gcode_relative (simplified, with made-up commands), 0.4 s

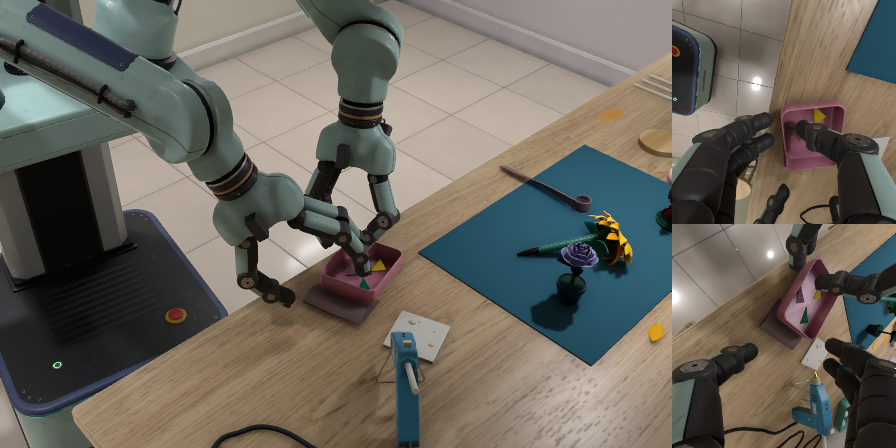R 748 146 69, 25 43 -87, 39 78 49, 89, tips 0 -46 178, 15 64 178, -15 66 179. L 673 251 43, 12 -17 -98, 89 45 3, 28, tips 0 26 177, 15 -24 178, -15 -24 178. Camera 1375 -238 745, -65 43 -62, 55 84 1

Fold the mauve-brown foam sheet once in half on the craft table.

T1 G91 G1 X2.2 Y-26.2 Z38.5 A-5.9 B2.9 C5.9 S122.8
T1 M100 (thumb) 0.0 -19.0 0.9
T1 M100 (index) 0.0 13.7 0.6
T1 M100 (middle) 0.0 10.1 -1.0
T2 G91 G1 X17.7 Y10.9 Z53.9 A0.0 B0.0 C0.0 S61.5
T2 M100 (thumb) 0.0 13.5 0.1
T2 M100 (index) 0.0 -14.2 0.1
T2 M100 (middle) 0.0 -14.0 0.1
